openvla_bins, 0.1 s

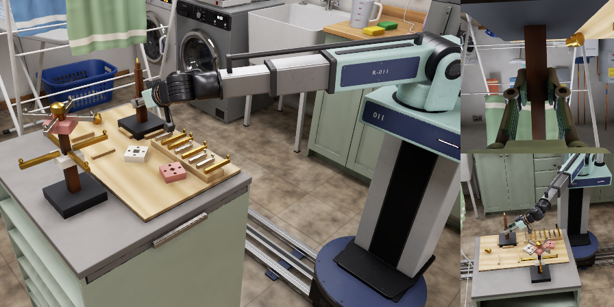R -271 -156 1226, -63 5 78, -72 34 -60, 23. Base. Camera 635, 4 -85 -53

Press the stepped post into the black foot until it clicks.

128 124 125 128 128 128 0 128 128 128
